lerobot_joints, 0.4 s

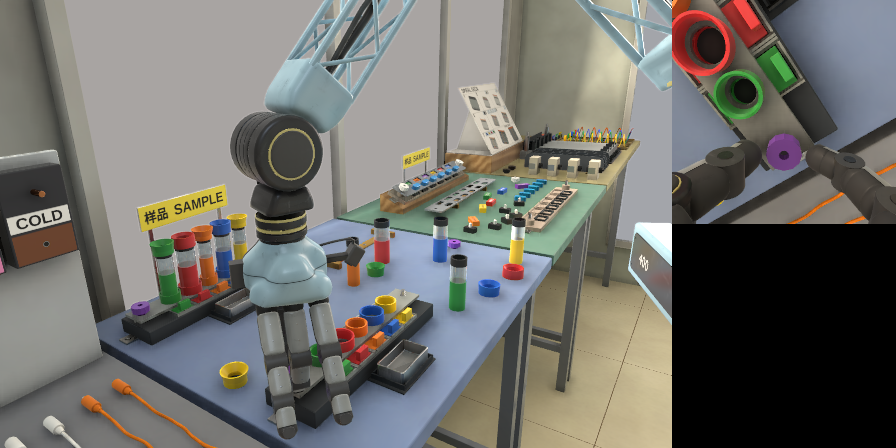R joints 16 37 39 115 -36 40 -75, 631 154 66, 0 0 -100, -52 85 0, 35, tips 0 -30 176, 30 123 158, 0 28 178, -30 125 157. Torso joints 505. Base. Camera 428 648 426, 25 -92 -31, -97 -25 -4
{"j1.pos": 15.5, "j2.pos": 37.4, "j3.pos": 38.9, "j4.pos": 114.7, "j5.pos": -36.3, "j6.pos": 40.3, "j7.pos": -75.1, "grip.pos": 23, "thumb_x.pos": 0.0, "thumb_y.pos": -30.5, "thumb_z.pos": 175.7, "index_x.pos": 30.3, "index_y.pos": 123.4, "index_z.pos": 158.3, "middle_x.pos": 0.0, "middle_y.pos": 28.3, "middle_z.pos": 178.1, "ring_x.pos": -30.3, "ring_y.pos": 124.6, "ring_z.pos": 157.1, "t1.pos": 505.5, "forward.pos": 0.0, "left.pos": 0.0, "turn_left.pos": 0.0}

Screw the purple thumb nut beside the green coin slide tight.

{"j1.pos": 21.0, "j2.pos": 41.1, "j3.pos": 46.4, "j4.pos": 114.6, "j5.pos": -43.9, "j6.pos": 43.4, "j7.pos": -104.4, "grip.pos": 23, "thumb_x.pos": 0.0, "thumb_y.pos": -31.0, "thumb_z.pos": 175.6, "index_x.pos": 30.3, "index_y.pos": 125.5, "index_z.pos": 156.5, "middle_x.pos": 0.0, "middle_y.pos": 27.9, "middle_z.pos": 178.0, "ring_x.pos": -30.3, "ring_y.pos": 124.6, "ring_z.pos": 157.2, "t1.pos": 505.5, "forward.pos": 0.1, "left.pos": 0.0, "turn_left.pos": 0.0}
